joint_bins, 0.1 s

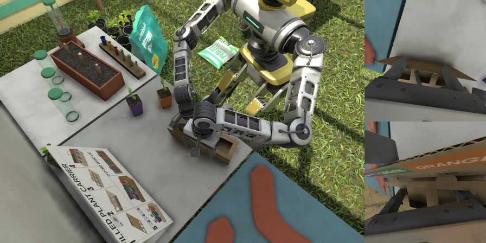R joints 69 -11 -77 54 -99 65 25, 459 205 42, -5 51 -86, 54 -71 -45, 109. L joints 68 44 -56 88 -107 108 66, 498 268 126, 1 1 -100, 50 -86 0, 90. Torso joints 351. Base. Camera 724 541 882, -25 -45 -86, -87 49 0

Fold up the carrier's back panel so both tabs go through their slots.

128 128 128 128 128 128 128 255 130 131 123 134 132 126 133 209 128 128 128 128
